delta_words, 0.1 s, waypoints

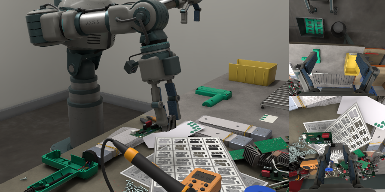R 52 268 681, 19 97 -17, 68 0 73, 32. L 188 134 1383, 1 100 0, 59 0 81, 96. Base. Camera 375, 0 31 95, 100 0 0

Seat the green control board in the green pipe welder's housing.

R left 11 up 2 near 1 ccw 5 tipleft 1 close 32 L away 1 tipaway 0 B500499500
